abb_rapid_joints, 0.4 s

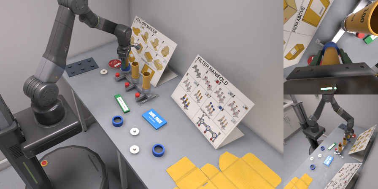R joints -19 48 80 0 52 68, 592 111 113, 0 0 -100, -75 -66 0, 58. Torso joints 490. Base. Camera -38 -951 1087, 41 57 -71, 82 -58 0
MoveAbsJ [-18.7,47.5,80.2,-0.1,52.2,67.5], vmax, fine, tool0;
g_MoveTo 58.1;
Set_torso [489.6];
Set_base [0.0,0.0,0.0];

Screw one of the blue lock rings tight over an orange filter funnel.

MoveAbsJ [-18.6,47.4,80.7,0.0,51.6,119.0], vmax, fine, tool0;
g_MoveTo 54.7;
Set_base [-0.1,0.0,0.0];
